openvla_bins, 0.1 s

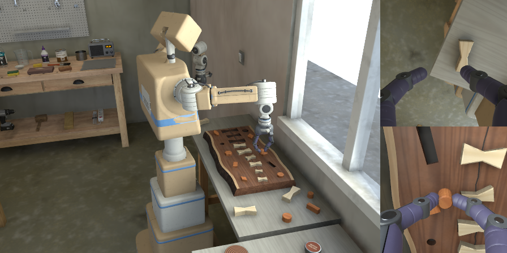R 361 115 1755, 4 89 45, -98 11 -15, 12, tips 0 -13 146, 0 16 146. L 69 -194 2231, 4 89 45, 62 33 -71, 40, tips 0 29 146, 0 -28 147. Base. Camera 996, -4 -89 -45

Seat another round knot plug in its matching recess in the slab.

128 120 143 126 127 128 0 128 128 128 128 128 128 128 128 128 128 128 128 81 128 128 128 128 128 128 128 128 128
